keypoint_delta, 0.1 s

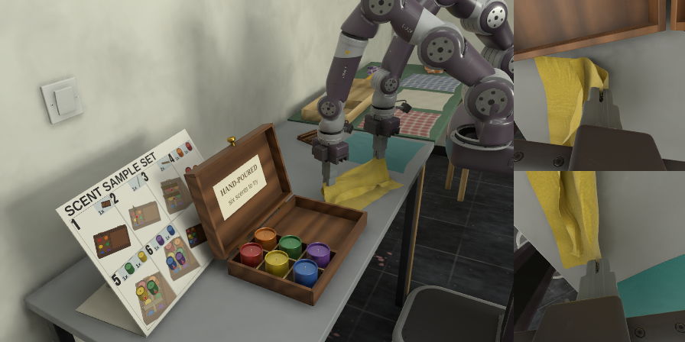R 340 556 1180, -1 100 0, -59 0 81, 2. L 170 572 1057, -1 100 0, -60 -1 80, 2. Base. Camera 650, -3 45 89, 100 6 0

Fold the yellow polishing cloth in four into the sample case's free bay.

R501468503504500497500500505 L499470506499500504503500496 B500500500
